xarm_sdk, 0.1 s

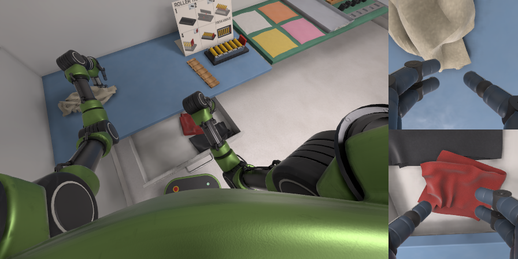R 459 -116 851, 10 4 -99, -37 93 0, 49, tips 0 -34 146, 12 33 147, -12 32 147. L 754 415 896, 12 4 -99, 98 -17 11, 26, tips 0 20 144, 12 -23 146, -12 -23 146. Base. Head -9 66. Camera 93 -8 1544, 40 -6 -91, -15 -99 0
right.set_servo_cartesian([459.3, -115.8, 851.5, -179.8, 6.3, -158.2])
right.set_gripper_position(330)
right.move_thumb(0.0, -33.6, 145.8)
right.move_index(11.5, 32.8, 146.8)
right.move_middle(-11.5, 32.3, 147.0)
left.set_servo_cartesian([754.0, 415.0, 895.8, 173.7, -3.7, 80.3])
left.set_gripper_position(176)
left.move_thumb(0.0, 20.4, 144.2)
left.move_index(11.5, -22.7, 145.9)
left.move_middle(-11.5, -22.9, 145.9)
base.move(0.0, 0.0, 0.0)
head.move(-8.6, 65.8)

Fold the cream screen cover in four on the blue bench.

right.set_servo_cartesian([459.2, -115.8, 851.5, -179.8, 6.3, -158.2])
right.set_gripper_position(334)
right.move_thumb(0.0, -33.8, 145.8)
right.move_index(11.5, 33.4, 146.8)
right.move_middle(-11.5, 31.7, 147.0)
left.set_servo_cartesian([761.0, 411.5, 876.5, 176.3, -1.7, 83.7])
left.set_gripper_position(204)
left.move_thumb(0.0, 23.4, 145.2)
left.move_index(11.5, -23.5, 147.0)
left.move_middle(-11.5, -23.8, 147.0)
base.move(-0.2, 0.1, 0.0)
